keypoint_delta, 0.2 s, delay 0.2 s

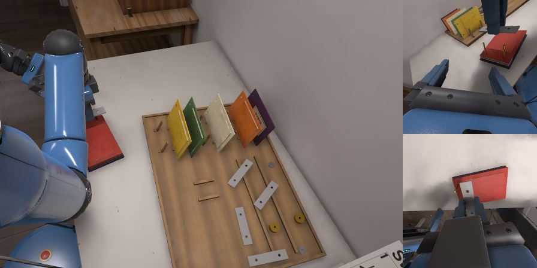R -248 653 511, 1 100 0, 52 0 -86, 23. L -323 676 624, 91 37 -18, -36 50 -79, 94. Base. Camera 758, 9 81 58, 99 -11 0

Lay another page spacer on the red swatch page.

R493507506510500482487501521 L500500500 B500500500
